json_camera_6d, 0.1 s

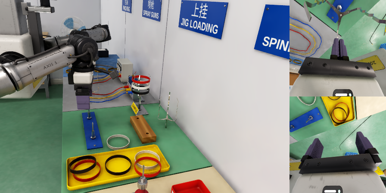R -203 8 743, -6 91 41, 15 41 -90, 94. L -325 -123 1125, -6 91 40, -66 27 -70, 1. Camera 623, 6 -91 -41
{"right": {"position": [-0.203, 0.008, 0.743], "rotation": [0.987, -0.006, 0.160, 0.148, 0.410, -0.900], "gripper": 0.094}, "left": {"position": [-0.325, -0.123, 1.125], "rotation": [0.746, 0.309, -0.590, -0.663, 0.266, -0.700], "gripper": 0.001}}

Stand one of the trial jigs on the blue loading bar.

{"right": {"position": [-0.203, 0.007, 0.744], "rotation": [0.987, -0.007, 0.160, 0.148, 0.410, -0.900], "gripper": 0.094}, "left": {"position": [-0.326, -0.121, 1.127], "rotation": [0.746, 0.309, -0.590, -0.663, 0.265, -0.700], "gripper": 0.000}}
